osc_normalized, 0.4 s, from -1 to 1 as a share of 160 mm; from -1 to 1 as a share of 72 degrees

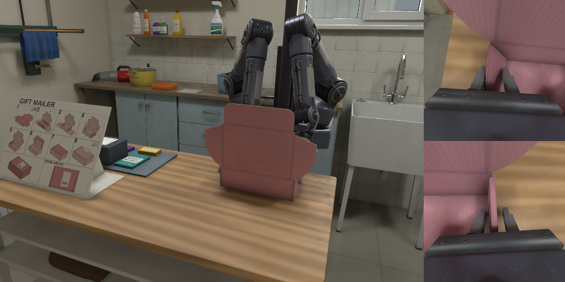R 518 -84 31, 61 -15 -78, -3 -99 17, 34. L 530 148 55, 64 -2 -76, -3 -100 0, 34. Base. Camera 1515 272 498, -88 -36 -32, -39 92 1

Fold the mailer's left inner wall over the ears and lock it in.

[0.000, 0.000, 0.000, 0.000, 0.000, 0.000, 0.38, 0.007, 0.067, -0.065, -0.003, -0.002, -0.002, 1.00, 0.000, 0.000, 0.000]
